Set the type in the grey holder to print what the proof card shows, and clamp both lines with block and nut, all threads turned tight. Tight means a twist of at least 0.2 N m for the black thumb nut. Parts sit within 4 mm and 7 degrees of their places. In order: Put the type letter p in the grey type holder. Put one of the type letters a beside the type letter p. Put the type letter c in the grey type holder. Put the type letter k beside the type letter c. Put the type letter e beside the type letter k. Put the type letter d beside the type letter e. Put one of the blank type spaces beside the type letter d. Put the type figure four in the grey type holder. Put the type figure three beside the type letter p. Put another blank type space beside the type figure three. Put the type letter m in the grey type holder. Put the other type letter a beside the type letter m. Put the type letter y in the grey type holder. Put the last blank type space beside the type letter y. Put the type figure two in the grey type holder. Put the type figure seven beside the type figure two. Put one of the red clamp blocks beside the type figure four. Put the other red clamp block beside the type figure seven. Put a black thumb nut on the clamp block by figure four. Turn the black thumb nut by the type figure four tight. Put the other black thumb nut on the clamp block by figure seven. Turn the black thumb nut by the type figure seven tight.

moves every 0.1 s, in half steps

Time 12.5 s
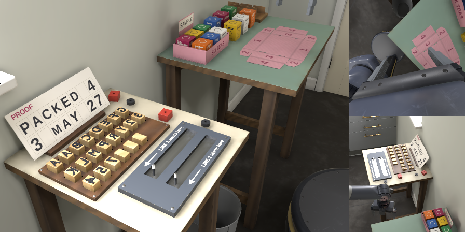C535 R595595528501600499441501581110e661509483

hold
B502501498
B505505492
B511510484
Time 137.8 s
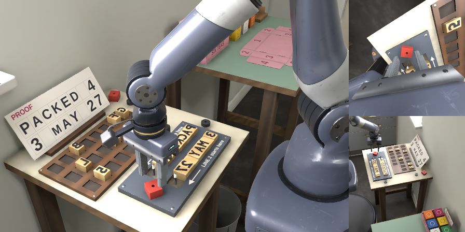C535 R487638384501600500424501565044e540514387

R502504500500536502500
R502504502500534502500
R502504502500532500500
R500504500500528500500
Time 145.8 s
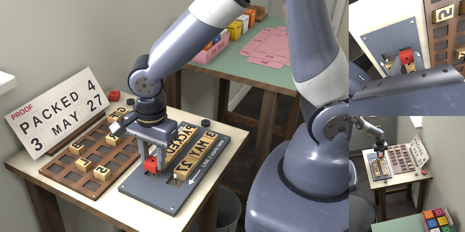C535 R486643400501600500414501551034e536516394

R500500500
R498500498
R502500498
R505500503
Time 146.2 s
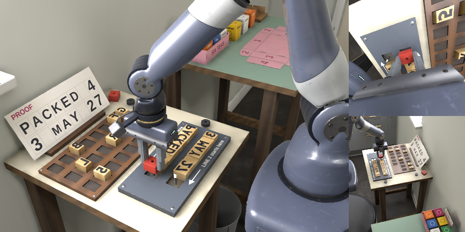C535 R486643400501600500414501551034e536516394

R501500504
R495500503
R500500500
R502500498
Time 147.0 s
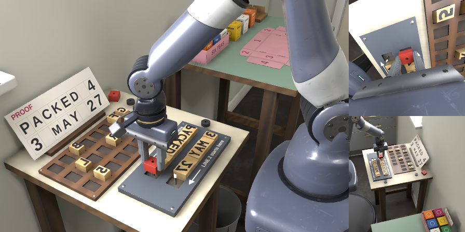C535 R486643400501600500414501551034e536517394

R502500500
R505500505
R503502505
R500504500
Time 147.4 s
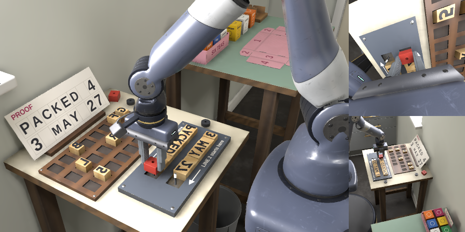C535 R486644400501600500414501551034e536517394

R500504500
hold
hold
R502508502
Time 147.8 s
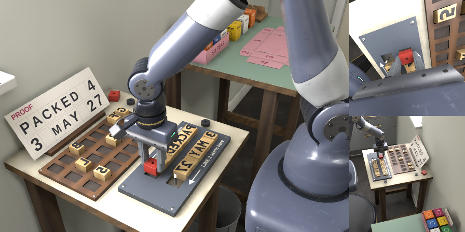C535 R486645400501600500414501551034e535517394

R502514502
R499510504
R497504503
R502502502
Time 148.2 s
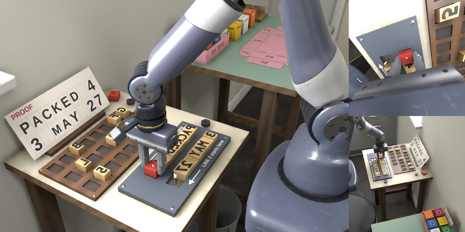C535 R486646400501600500414501551034e533518394

R504502499
hold
R502504500
R500508502
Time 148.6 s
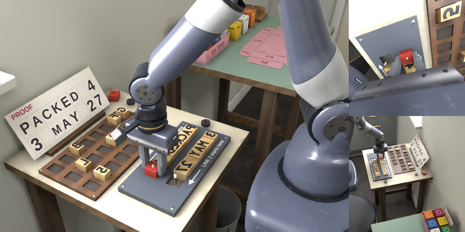C535 R486647400501600500414501551034e533518394

R500510502
hold
hold
R500500502500500500510
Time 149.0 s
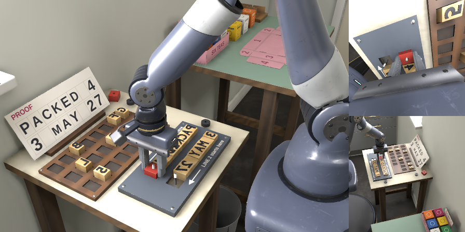C535 R486648400501600500414501551034e532519395

hold
R502500500
hold
R502494500
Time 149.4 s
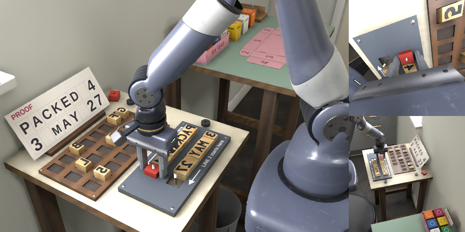C535 R486648400501600500414501551044e531519395

R502464500
R501438506
R492448527500510500500
R481474553500520500500
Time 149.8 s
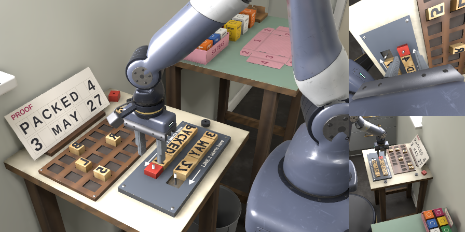C535 R484639404501600500417501555044e538515395

R472492576500528500500
R467498589500532500500
R464498594500534500500
R464498594500536500500
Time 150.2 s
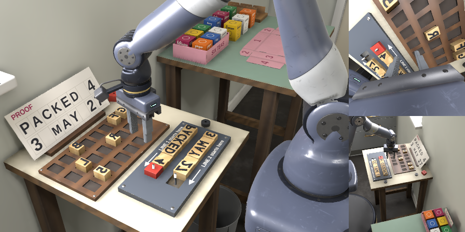C535 R477638423501600499433501574044e533519403

R465498595502536500500
R465500597502534500500
R464500594502534500500
R464500594502534500500
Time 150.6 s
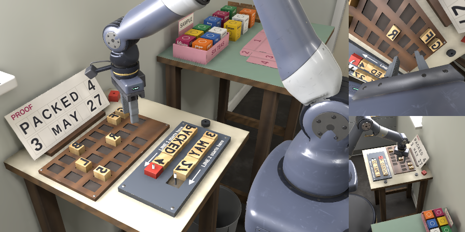C535 R468638444501600500455501589044e527525413

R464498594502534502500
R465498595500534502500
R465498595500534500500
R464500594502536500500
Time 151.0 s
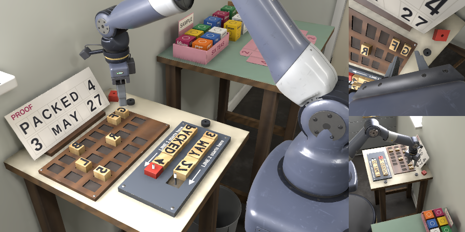C535 R459638466501600499480501598044e521535425

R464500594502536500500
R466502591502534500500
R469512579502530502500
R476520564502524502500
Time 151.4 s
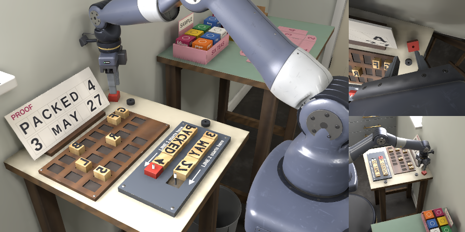C535 R452641484501600500505500600044e515549436

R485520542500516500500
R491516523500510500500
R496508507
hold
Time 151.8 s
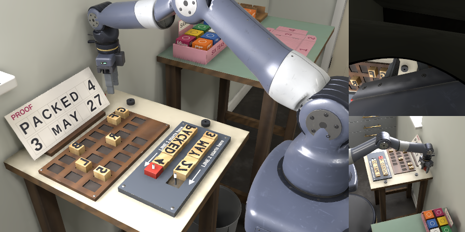C535 R450644489501600499511500599044e512557440

hold
hold
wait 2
R498500500496508511490
R494500501491516523500
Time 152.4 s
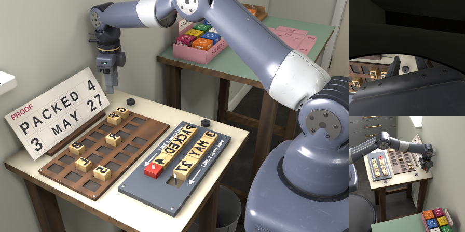C535 R449644489495600497515503599036e513556440

R491500504490518527500
R485500503490518529500
R481502502487520530500
R479502504487520530500
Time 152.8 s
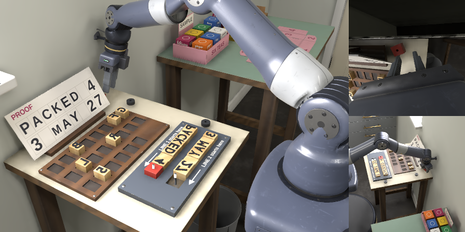C535 R446644489476597492526515595034e518553442

R476502505488518528500
R478504506488516526500
R481504502491514523500
R485502503494512517500
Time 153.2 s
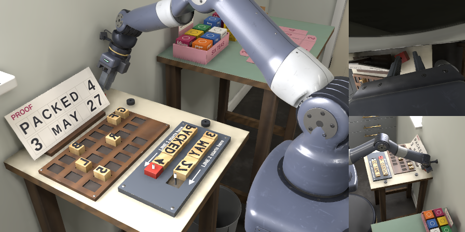C535 R441646490457589488534528590034e520553445

R491500502496508511500
R500500500499502504500
hold
hold
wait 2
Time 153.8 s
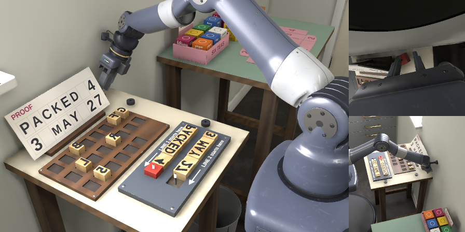C535 R440646491452587489536531588034e520553445

R500498498
hold
R500498498
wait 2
R499504496
R498510491
